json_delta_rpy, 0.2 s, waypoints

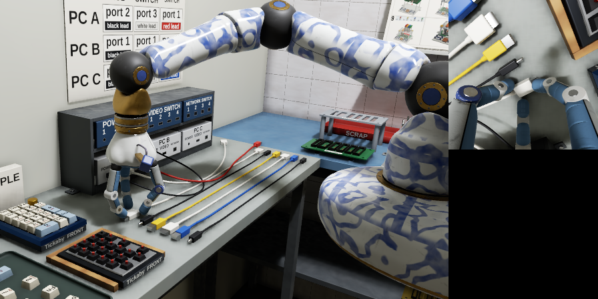R 514 287 22, 0 0 -100, 87 49 0, 28, tips 0 -22 147, 19 11 147, -18 10 147. Base. Camera -35 862 383, 50 -82 -29, -84 -54 6

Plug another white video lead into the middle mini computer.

{"arm": {"position": {"x": 0.1, "y": 0.1, "z": -6.3}, "rotation": {"roll": 0.0, "pitch": -0.1, "yaw": -0.2}, "thumb": {"thumb_x": 0.0, "thumb_y": -0.7, "thumb_z": 0.8}, "index": {"index_x": 0.0, "index_y": 0.1, "index_z": 0.0}, "middle": {"middle_x": 0.1, "middle_y": 0.1, "middle_z": -0.5}}}
